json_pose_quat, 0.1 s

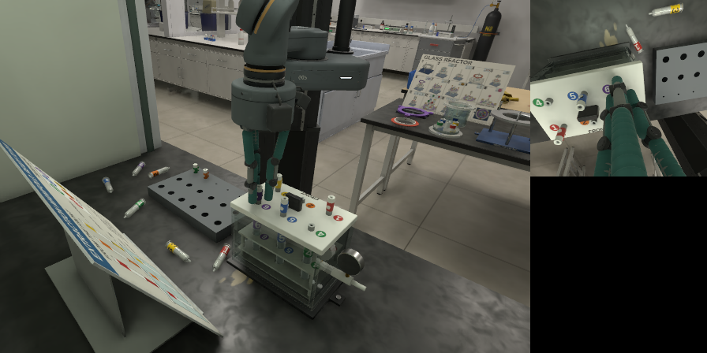R 566 -210 176, 0 0 -100, -29 -96 0, 20. Camera 1062 -300 485, -86 17 -48, 17 98 5
{"arm": {"position": [0.566, -0.210, 0.176], "rotation": [0.002, 0.989, -0.146, 0.000], "gripper": 0.020}}

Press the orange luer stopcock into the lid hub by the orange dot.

{"arm": {"position": [0.566, -0.210, 0.183]}}
